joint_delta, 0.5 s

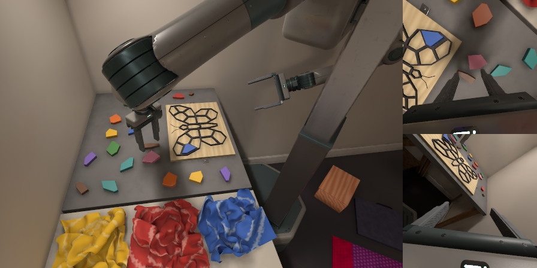R joints -46 23 -25 116 118 -1 12, 233 -85 57, 74 54 -41, 65 -39 66, 128. L joints 32 72 -74 106 60 -58 41, 392 481 43, -1 -1 -100, -3 100 -1, 67. Torso joints 926. Base. Camera -126 853 691, 42 -59 -69, -78 -62 5

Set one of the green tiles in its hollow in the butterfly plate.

R500498502498500497500500 L588424511244630482239500 T501 B500500500
